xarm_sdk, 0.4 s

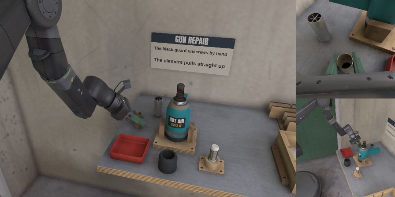R 637 -393 33, 11 -74 -67, -99 -14 0, 29. Camera -99 -324 539, 87 -11 -49, -12 -99 1
arm.set_servo_cartesian([637.4, -392.6, 33.2, 179.8, -48.3, -81.5])
arm.set_gripper_position(223)

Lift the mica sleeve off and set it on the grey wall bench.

arm.set_servo_cartesian([637.3, -392.3, 32.1, 179.7, -48.2, -81.5])
arm.set_gripper_position(385)
